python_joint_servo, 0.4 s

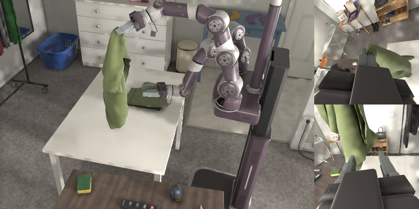R joints -45 26 79 52 22 -70 -8, 516 156 297, 91 42 4, 42 -91 -1, 61. L joints -6 15 -2 81 -58 48 20, 601 273 673, 71 55 -44, 14 -72 -68, 4. Torso joints 808. Base. Camera 26 1530 1264, 23 -77 -59, -95 -31 3
right.servo_j([-0.784, 0.447, 1.372, 0.904, 0.377, -1.224, -0.143])
right.gripper.move(0.061)
left.servo_j([-0.107, 0.262, -0.043, 1.409, -1.008, 0.834, 0.353])
left.gripper.move(0.004)
torso.move(0.808)
base.move(0.000, 0.000, 0.000)

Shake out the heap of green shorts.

left.servo_j([-0.108, 0.260, -0.042, 1.411, -1.013, 0.833, 0.360])
left.gripper.move(0.003)
